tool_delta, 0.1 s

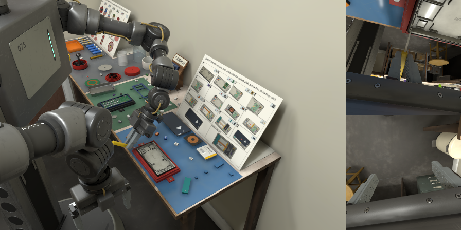R -164 618 422, 0 100 0, 81 0 59, 110. L -163 735 806, -55 76 -36, 55 0 -84, 11. Base. Camera 797, 0 60 80, 100 0 0

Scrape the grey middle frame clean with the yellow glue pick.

R500501500 L502499502500500500489 B500500500
